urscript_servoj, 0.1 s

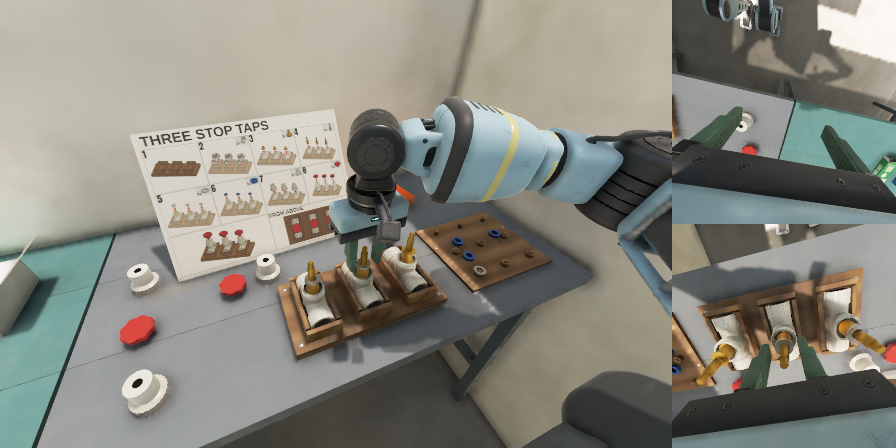R joints 127 44 -88 106 95 -94 62, 503 -200 909, 0 0 -100, -1 100 0, 37. L joints 140 64 -81 134 -66 102 -106, 349 260 995, 0 0 -100, 0 100 0, 110. Torso joints 335. Base. Camera 217 -32 1248, 73 -29 -62, -37 -93 0
servoj([2.2217, 0.7617, -1.5413, 1.8559, 1.6621, -1.6392, 1.0879]) # right
rq_move(168) # right
servoj([2.4475, 1.1163, -1.4088, 2.3437, -1.1494, 1.7848, -1.8567]) # left
rq_move(0) # left
set_torso([0.335])
set_base([0.000, 0.000, 0.0000])

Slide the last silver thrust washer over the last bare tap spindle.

servoj([2.2791, 0.7553, -1.5309, 1.8406, 1.7135, -1.6753, 1.0847]) # right
servoj([2.4519, 1.1162, -1.4059, 2.3425, -1.1448, 1.7877, -1.8563]) # left
set_torso([0.334])
set_base([0.000, 0.000, 0.0002])
